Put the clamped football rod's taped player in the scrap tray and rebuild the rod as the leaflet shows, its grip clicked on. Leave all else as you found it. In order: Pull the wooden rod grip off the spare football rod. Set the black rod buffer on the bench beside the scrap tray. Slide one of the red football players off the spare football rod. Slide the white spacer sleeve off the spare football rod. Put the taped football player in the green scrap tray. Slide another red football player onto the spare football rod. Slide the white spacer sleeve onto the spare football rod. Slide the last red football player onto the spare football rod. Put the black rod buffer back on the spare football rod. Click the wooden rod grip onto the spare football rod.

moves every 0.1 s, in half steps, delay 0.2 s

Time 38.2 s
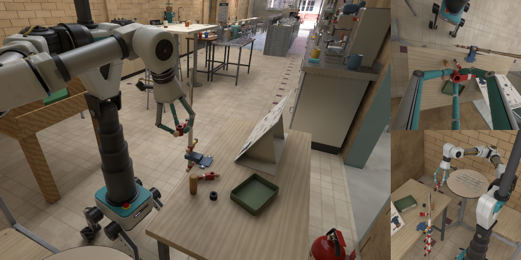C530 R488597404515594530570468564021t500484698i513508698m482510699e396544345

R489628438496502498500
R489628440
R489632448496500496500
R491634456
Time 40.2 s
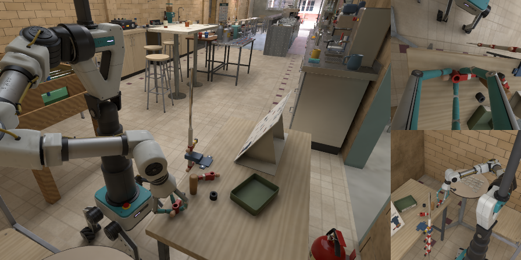C530 R485665385518595527570469564027t500481698i515509698m480512699e385571349

Rt500497501i504502501m500500501
hold
Rt500498501
Rt500497501
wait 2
R498496504502508500500t500494501i502501500m498501500
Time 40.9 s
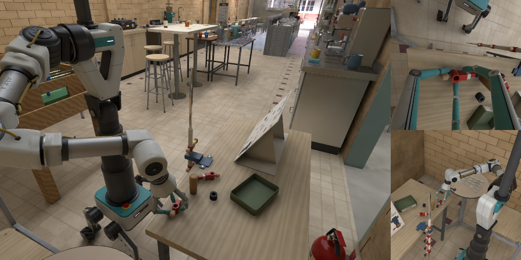C530 R485664385518595527570469564038t500475699i522513699m478513700e385571349

R498490504502514502500t500493501
R498470504504520504500i502501500m498501500
R498446506504520506500t500496500
R500424516t500501500
R498414530t500503499
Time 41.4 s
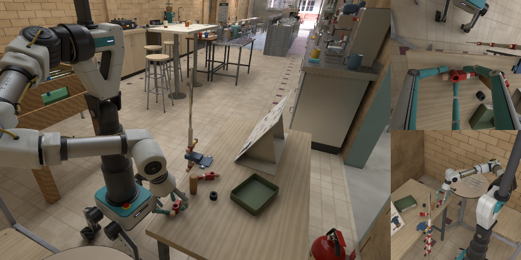C530 R485663385518595527574469560045t500469700i524514699m476514700e384571349

R497428558502498502500
R497444584502494502500
R496462610502492502500e530496502
R496470626502492504500
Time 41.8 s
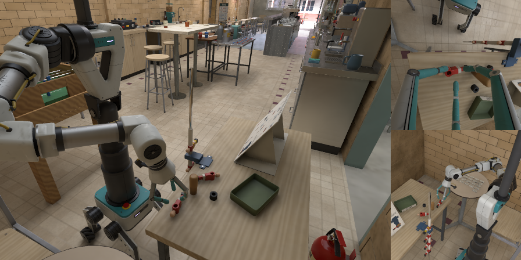C530 R485652389518595527578469555044t500471699i524514699m476514700e384567347

R496474636504490504500
R496478642504490504500
R494478644504490502500
R494478644504490502500
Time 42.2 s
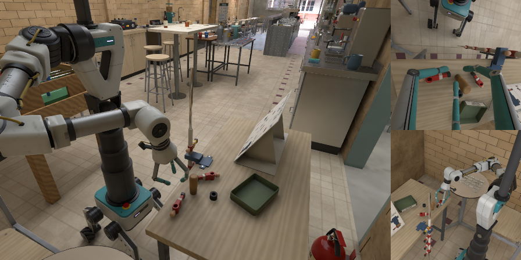C530 R484646407516595529575470558044t500472699i524514699m476514700e390567348

R494478644504490502500
R496478640504490502500
R502482632504492502500
R510488616502494502500
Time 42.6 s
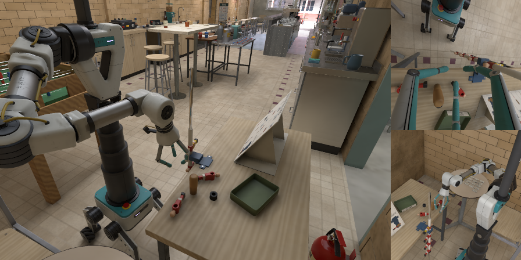C530 R483643429513594531573470562044t500472699i524514699m476514700e401572352

R520494598502496502500
R529500580e563512537
R537504567502498500500
R543506559
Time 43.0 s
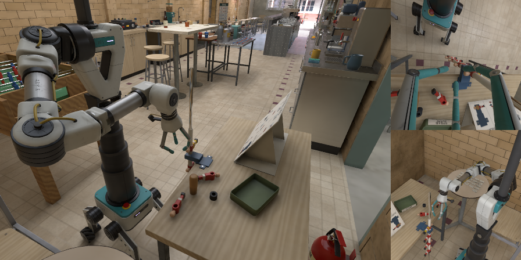C530 R484641448510594533571470564044t500472699i524514699m476514700e413576359

R547508555
R549510551
R545510547
R537508541
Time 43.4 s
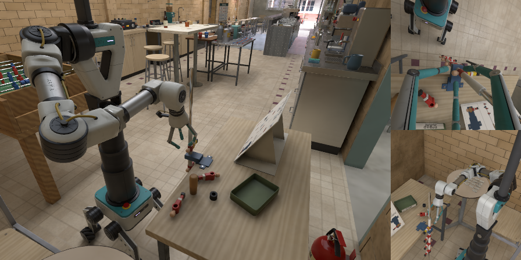C530 R491642458510594534570469564044t500472699i524514699m476514700e423577365

R524504528
hold
hold
Rt500502500i498499500m503498500
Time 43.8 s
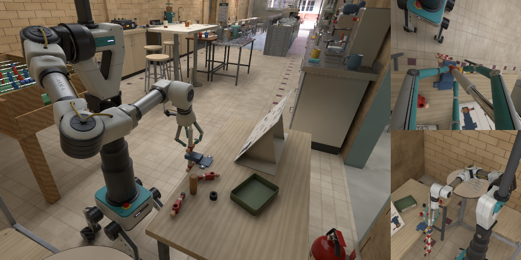C530 R497644464510594534570469564044t500472699i524514699m476514700e430579371

Rt500508500i493496500m508496500
Rt500511500i490494500m511494500
Rt500511500i490494500m511494500
Rt500510500i491495500m505497500
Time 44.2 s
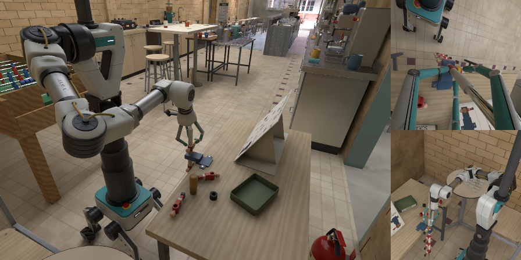C530 R498644465510594534570469564038t500474699i522513699m479512700e430579371

Rt500504500i496497500m505497500
Rt500503499i496498498m506496498
Rt500508496i488493494m514492494
Rt500515494i480489491m521488490
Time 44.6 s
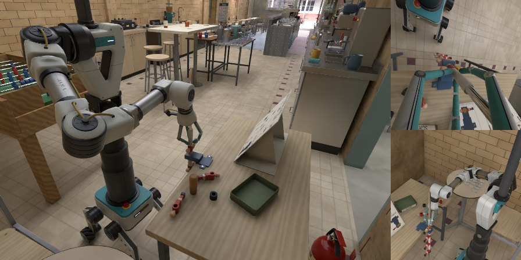C530 R497644464510594534570469564019t500484700i513508700m487508700e430579371

Rt500516494i479488491m521488490
hold
Ri479489491
Ri479490491
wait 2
R500478504
R500454504
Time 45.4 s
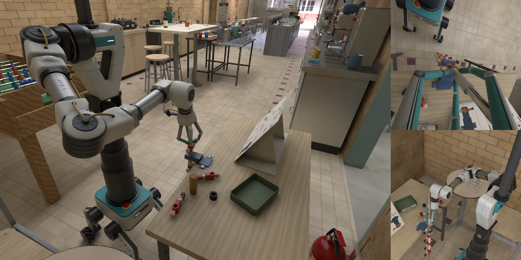C530 R497644464510594534570469564016t500486698i513507699m488507699e430579371

R500420504
R500394504
R500374504
R500364504
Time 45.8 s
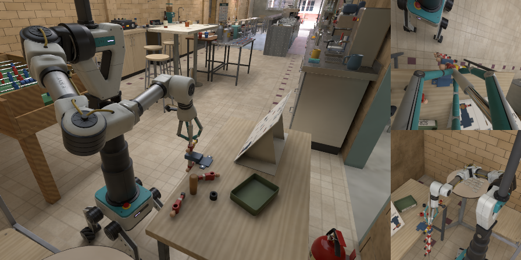C530 R498637464510594534570469564016t500485698i513507699m488507699e431577371

R500360504e526420488
R500358504i478491491m521489491e524416488
R500358504
R500356504
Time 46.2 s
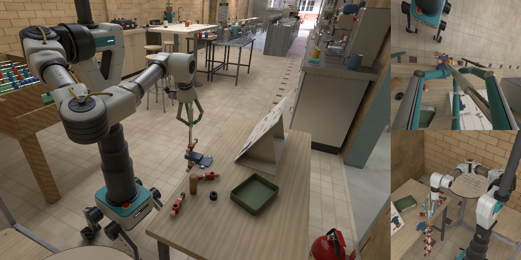C530 R498616464510594534570469564016t500485698i513507699m488507699e435566369

R500356504
R500356504
R500356504
R498356504
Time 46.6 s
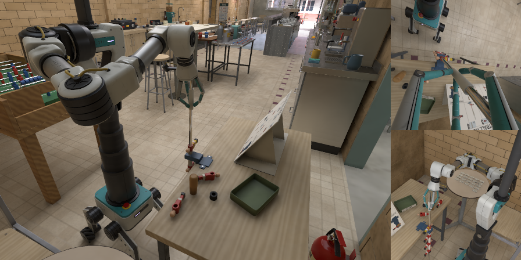C530 R498594464510594534570469564016t500485698i513507699m488507699e439553368

R498356504
R498358504
R500364504
R498374504
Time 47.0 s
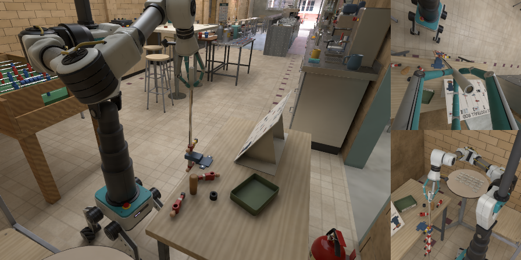C530 R498572464510594534570469564016t500486698i513507699m488507699e442540370

R498396504
R498422506
R500452504
R500476504
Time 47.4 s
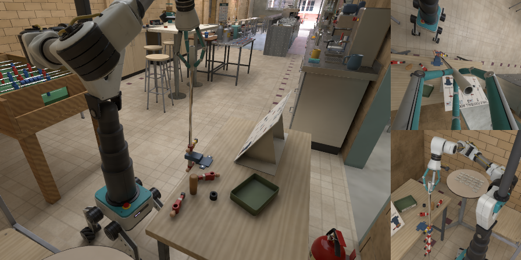C530 R497554464510594534570469564016t500486698i512507699m488507699e444528372

R500490502
hold
hold
hold
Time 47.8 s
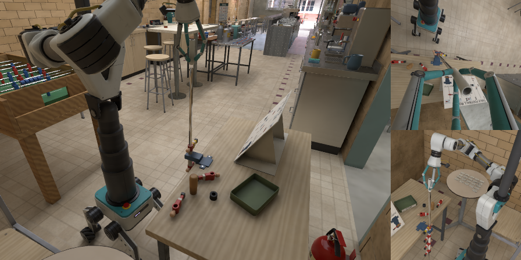C530 R498549465510593534570469564016t500486698i512508699m488507699e444524374

R502498482t500513496i480488492m522489491
R505496456498500500500
R509496420
R512496392498500500500
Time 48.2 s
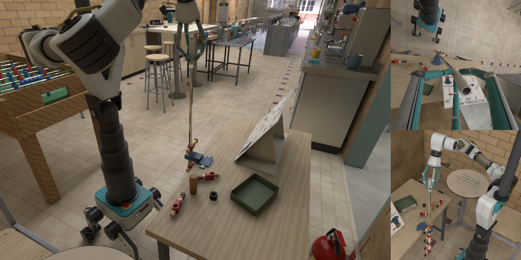C530 R498549463510594534570469564015t500486698i512508699m489507699e444524373

R514502374498500500500e441512445
R516510366496500500500e429494443
R516528368e429500443
R514544372496500500500
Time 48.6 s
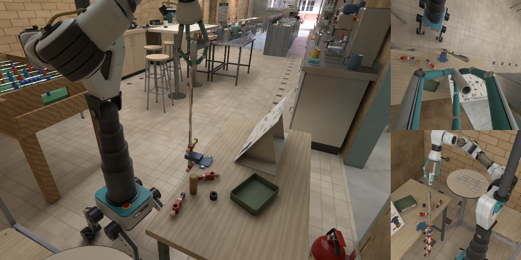C530 R500549446510594533570470565015t500485698i512508699m489507699e438526367

R514570384496500500500
R514588394i479488491m520488491
R512604410496500500500
R509614422494500500500
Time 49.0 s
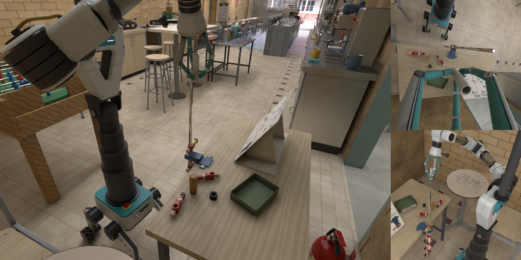C530 R502557426510594532570471565015t500485698i512508699m490507699e427528359

R507622430
R507626434
R507628434496502500500e458564481
R507626434496502500500e460560485
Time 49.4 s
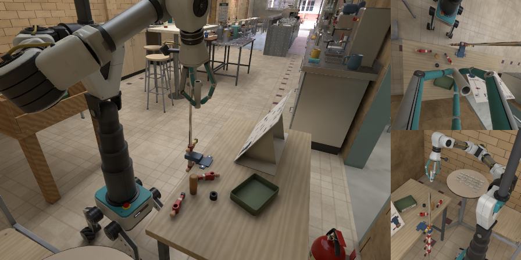C530 R504575413510595530570472566015t500485698i512507699m489507699e421539354

R507626434e462554487
R507626436496500500500e466554491
R507628436496500500500e470556496
R507626436496500500500e476566502
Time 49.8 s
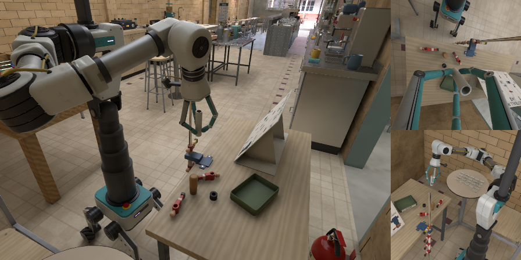C530 R505595402509595529570473566015t500485698i512507699m489507699e415548352

R507626436496500500500e478570506
R507628438e480566508
R505630444496500500500e486560510
R505634452e486558512
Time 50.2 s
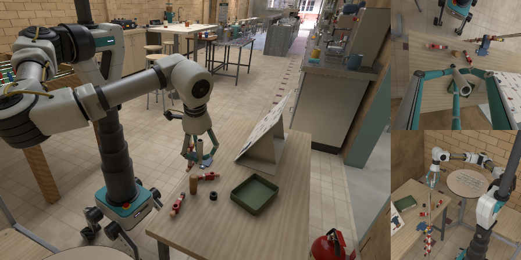C530 R507615392509596528570474566015t500485698i512507699m489507699e411558352

R503638464e490556514
R502638476e494558518
R500634486e496554518
R500622496i480487491m519487491e500550520
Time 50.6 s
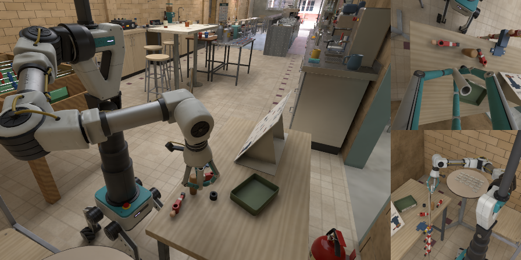C530 R507637384509596527570475567015t500485698i512507699m489507699e410567354

R500598500
R500574502
R498554502
R498542502t500511497i484491494m515491494
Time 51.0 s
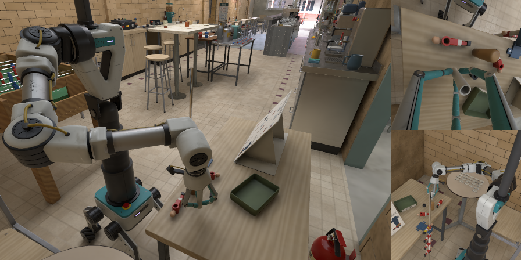C530 R508656383509596527570475567015t500485699i513507699m489506699e410575357

R500526504t500504499i495497498m505497498
R500514504t500499500i500501500m499500500
Rt500499500i501501500m499501500
Rt500498500i501501500m499501500
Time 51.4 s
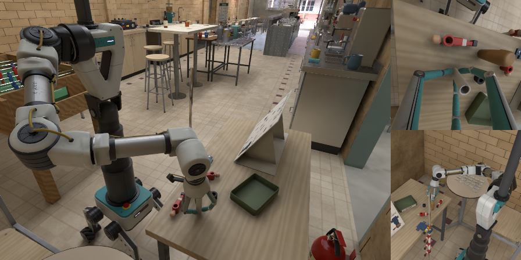C530 R507662382509596527570475567017t500484699i513507699m488507699e410578358

Rt500498500i502501500m499501500
Rt500494500i505503500m494503500
Rt500491500i508505500m490506500
Rm491505500
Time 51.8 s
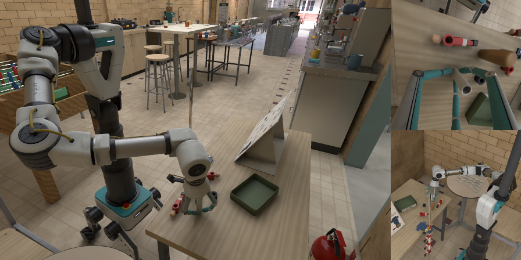C530 R508663383509596526570475567022t500481699i515508699m486508699e410579359

hold
Ri502501500
Ri501501500
hold
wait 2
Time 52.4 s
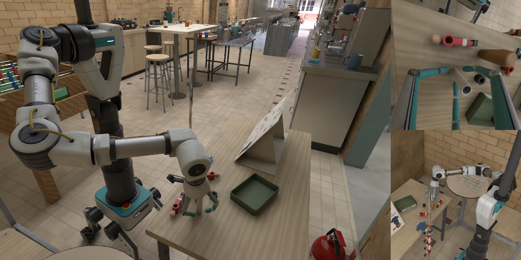C530 R508663383509596526570475567042t500473699i524514699m477514700e410579359

R500496502
R500496500
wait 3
R500474502t500499500i501501500m499501500
R498448504
R500410504
R498386504
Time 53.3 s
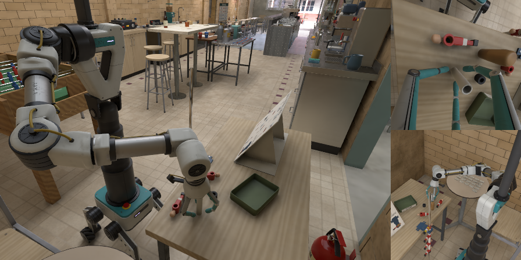C530 R508662382509596527570475567042t500473699i524514699m477514700e410578358

R498376508
R494382516e496452480
R483410540e492464484
R475438564502500500500e486480488
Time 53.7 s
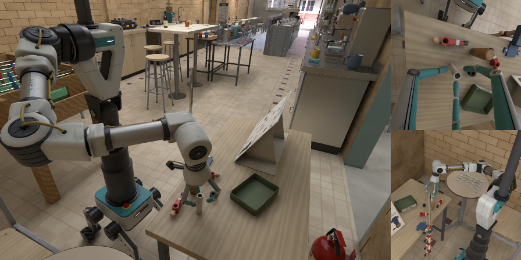C530 R508647382510596526570475566044t500472699i525514699m476514700e409573356

R462468593e482500494
R456488613504500500500e480514498
R450502629506500500500e484522502
R448506635506500500500
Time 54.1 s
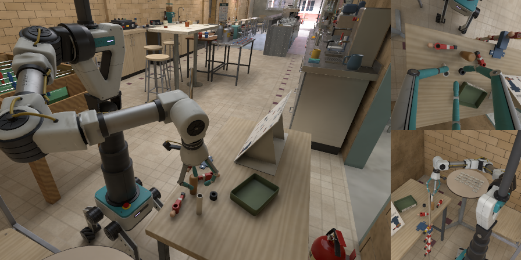C530 R505636390510596527570474566044t500472699i525514699m476514700e407569353

R446508639506500500500
R446508639506498500500
R446508641506498500500
R446508641506500500500
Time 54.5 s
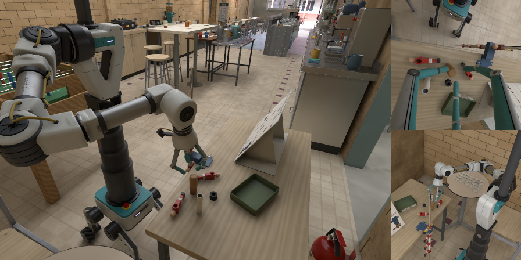C530 R497636410510595529570473566044t500472699i525514699m476514700e405572354

R448508639506500500500
R452510635506500500500
R470512630506502500500
R490516622506506502500
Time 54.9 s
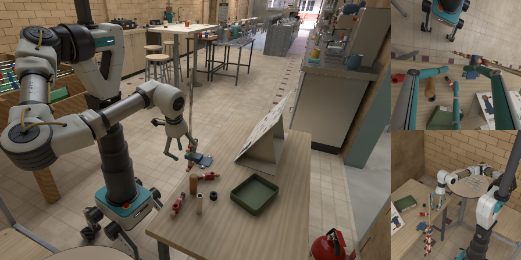C530 R489638432510594531570471565044t500472699i525514699m476514700e407578357

R520518610504510502500
R544522599504512504500
R559524585502514504500
R561526573502514504500
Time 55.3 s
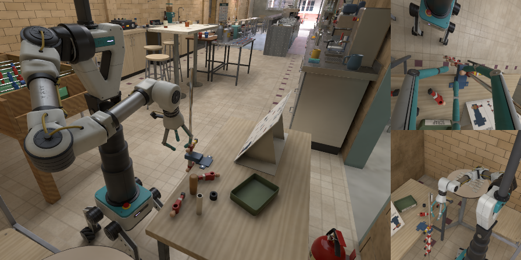C530 R486640451510594534572470562044t500472699i525514699m476514700e414585364

R547538553
R529548534
R516550518500496498500
R508540508498488494500e498506504
